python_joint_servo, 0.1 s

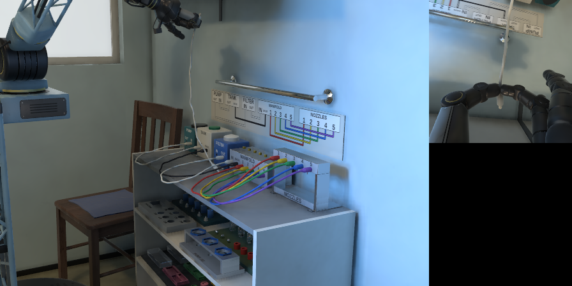R joints 83 54 111 136 63 -54 171, 683 -37 527, 89 -2 -45, -3 100 -9, 0, tips 0 -12 159, 30 95 176, 0 8 161, -30 94 176. Torso joints 537. Camera -270 -1702 491, 52 83 -21, 85 -53 0
arm.servo_j([1.454, 0.936, 1.942, 2.370, 1.105, -0.942, 2.985])
arm.gripper.move(0.000)
arm.move_thumb(0.000, -0.012, 0.159)
arm.move_index(0.030, 0.095, 0.176)
arm.move_middle(0.000, 0.008, 0.161)
arm.move_ring(-0.030, 0.094, 0.176)
torso.move(0.537)

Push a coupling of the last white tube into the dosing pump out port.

arm.servo_j([1.421, 1.005, 1.996, 2.345, 1.128, -1.024, 2.949])
arm.move_thumb(0.000, 0.008, 0.144)
arm.move_middle(0.000, -0.022, 0.137)
